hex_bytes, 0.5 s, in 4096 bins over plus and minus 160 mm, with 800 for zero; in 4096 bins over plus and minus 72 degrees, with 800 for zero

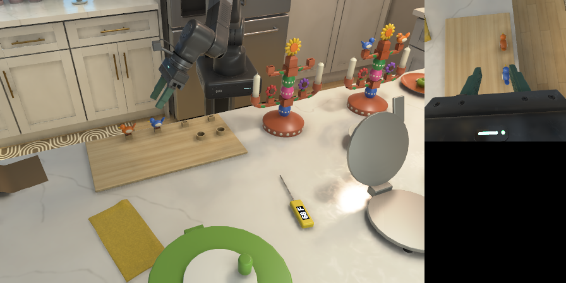R -168 554 973, -55 81 -22, -38 0 93, 50. Base. Camera 1613, 0 59 81, 100 0 0

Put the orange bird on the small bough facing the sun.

A1B934C738008008008A8800800800
